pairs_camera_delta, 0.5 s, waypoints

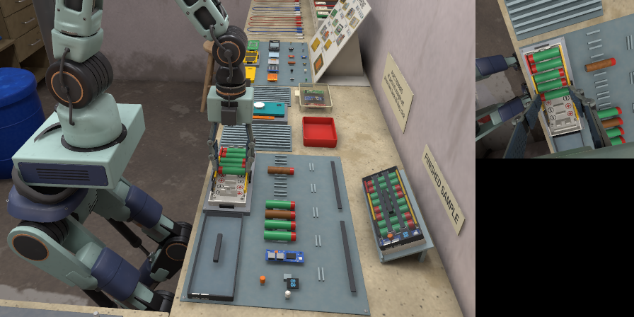R -14 8 981, 0 82 57, 100 5 -8, 64. Camera 1421, -1 -82 -57

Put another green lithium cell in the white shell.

position x=+0 y=+0 z=+0 rotation rx=+0.1 ry=+0.2 rz=+0.2 grip=+11
